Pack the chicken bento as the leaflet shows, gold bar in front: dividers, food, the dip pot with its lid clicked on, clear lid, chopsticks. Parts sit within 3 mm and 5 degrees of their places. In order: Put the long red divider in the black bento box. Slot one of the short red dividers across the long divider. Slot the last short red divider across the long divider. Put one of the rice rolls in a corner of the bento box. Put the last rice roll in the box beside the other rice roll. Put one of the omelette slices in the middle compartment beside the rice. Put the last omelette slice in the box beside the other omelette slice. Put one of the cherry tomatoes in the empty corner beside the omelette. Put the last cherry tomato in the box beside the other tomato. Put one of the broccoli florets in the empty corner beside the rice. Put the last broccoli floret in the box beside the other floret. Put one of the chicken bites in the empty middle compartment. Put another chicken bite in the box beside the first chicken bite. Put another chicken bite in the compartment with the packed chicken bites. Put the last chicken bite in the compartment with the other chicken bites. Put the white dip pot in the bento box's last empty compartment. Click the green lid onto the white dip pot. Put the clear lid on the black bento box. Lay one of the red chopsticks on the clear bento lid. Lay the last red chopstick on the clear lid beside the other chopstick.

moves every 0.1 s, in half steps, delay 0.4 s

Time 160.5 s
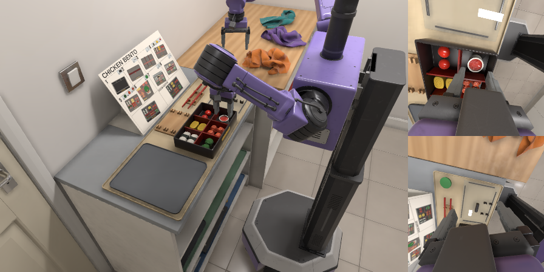C544 R528663560499600500600501493094e609587565 L511697484504600499589496456049e502600415

hold
hold
hold
hold
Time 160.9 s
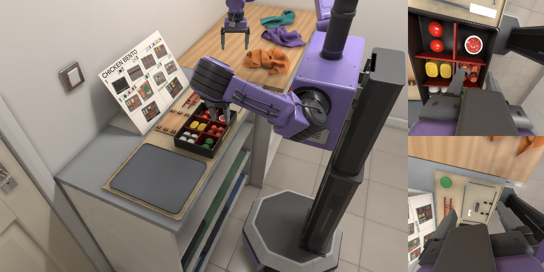C544 R527664560500600500600500493094e609587565 L508697473512599495589486456049e500602403

L500500498500500500468
hold
L500500500
hold
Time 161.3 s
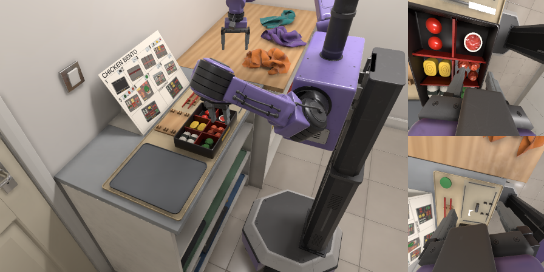C544 R528664560500600500600500493094e609587565 L508697472513599494589485456049e499602402

L500502500
L499512498
L499524498
L499536498
L500542500500498498500
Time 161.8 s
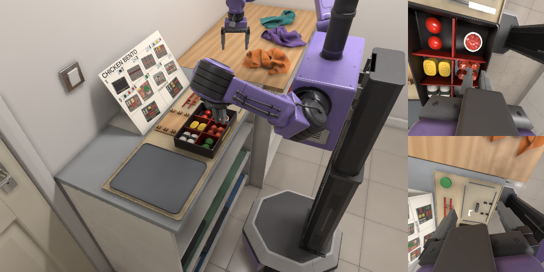C544 R528663560500600500600500493094e609587565 L508697472513599494589485456017e499602402

L500540500
L500532500
L503522497500500500500
L505512495
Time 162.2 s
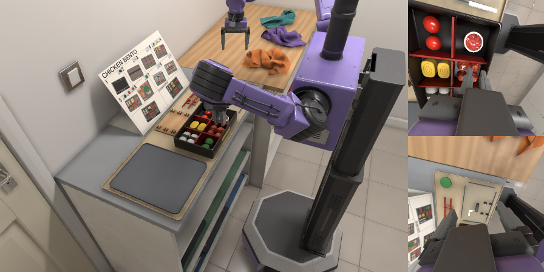C544 R528663560500600500600500493094e609587565 L507700472513599494589485456017e499603403

L506504493
L506504493
L504504493
hold
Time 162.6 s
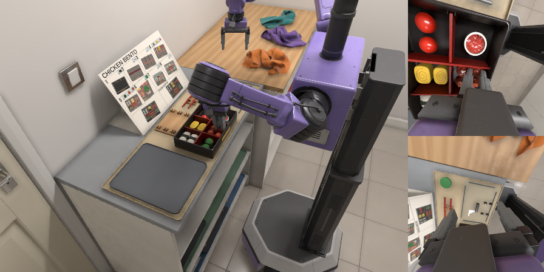C544 R527664560500600500600500493094e609587565 L507706472514599494589485457017e497606405

hold
hold
R491512504500502500467 L503476497
R482526508500504500500 L501448494e511480480
